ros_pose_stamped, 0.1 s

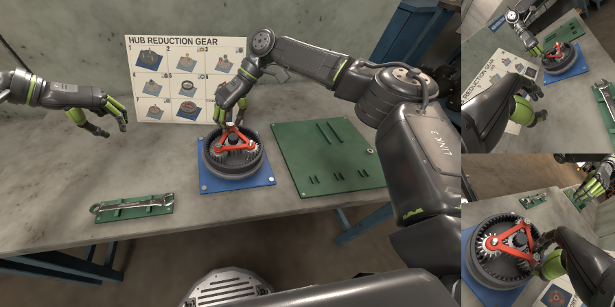R 530 -82 105, 0 0 -100, -33 94 0, 26, tips 15 26 124, 24 67 125, 6 67 126, -10 41 66, -21 39 60. L 479 222 170, 6 -17 -98, -34 93 -18, 26, tips 15 -27 124, 23 -67 126, 6 -67 125, -10 -40 66, -21 -39 59. Base. Head -9 50. Camera 99 -11 484, 63 -10 -77, -16 -99 0
right_pose: {position: {x: 0.5302, y: -0.0824, z: 0.1046}, orientation: {x: 0.170, y: -0.985, z: 0.000, w: 0.000}}
right_gripper: {position: 0.0257}
right_thumb: {thumb_x: 0.0149, thumb_y: 0.0264, thumb_z: 0.1241}
right_index: {index_x: 0.0237, index_y: 0.0671, index_z: 0.1250}
right_middle: {middle_x: 0.0064, middle_y: 0.0671, middle_z: 0.1255}
right_ring: {ring_x: -0.0097, ring_y: 0.0405, ring_z: 0.0663}
right_little: {little_x: -0.0215, little_y: 0.0393, little_z: 0.0599}
left_pose: {position: {x: 0.4788, y: 0.2223, z: 0.1703}, orientation: {x: -0.172, y: 0.981, z: -0.087, w: 0.014}}
left_gripper: {position: 0.0255}
left_thumb: {thumb_x: 0.0150, thumb_y: -0.0265, thumb_z: 0.1243}
left_index: {index_x: 0.0233, index_y: -0.0670, index_z: 0.1256}
left_middle: {middle_x: 0.0061, middle_y: -0.0671, middle_z: 0.1251}
left_ring: {ring_x: -0.0099, ring_y: -0.0401, ring_z: 0.0657}
left_little: {little_x: -0.0209, little_y: -0.0386, little_z: 0.0593}
base: {forward: 0.0000, left: 0.0000, turn_left: 0.000}
head: {pan: -0.157, tilt: 0.874}

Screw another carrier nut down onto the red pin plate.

right_pose: {position: {x: 0.5305, y: -0.0824, z: 0.1044}, orientation: {x: 0.379, y: -0.925, z: 0.000, w: 0.001}}
right_gripper: {position: 0.0259}
right_thumb: {thumb_x: 0.0153, thumb_y: 0.0261, thumb_z: 0.1243}
right_index: {index_x: 0.0237, index_y: 0.0662, index_z: 0.1251}
right_middle: {middle_x: 0.0064, middle_y: 0.0673, middle_z: 0.1247}
right_little: {little_x: -0.0213, little_y: 0.0394, little_z: 0.0600}
left_pose: {position: {x: 0.4788, y: 0.2229, z: 0.1702}, orientation: {x: -0.172, y: 0.981, z: -0.088, w: 0.013}}
left_gripper: {position: 0.0257}
left_thumb: {thumb_x: 0.0150, thumb_y: -0.0266, thumb_z: 0.1244}
left_index: {index_x: 0.0233, index_y: -0.0670, index_z: 0.1257}
left_middle: {middle_x: 0.0061, middle_y: -0.0679, middle_z: 0.1254}
left_ring: {ring_x: -0.0100, ring_y: -0.0399, ring_z: 0.0651}
left_little: {little_x: -0.0206, little_y: -0.0386, little_z: 0.0594}
base: {forward: 0.0001, left: 0.0001, turn_left: 0.000}
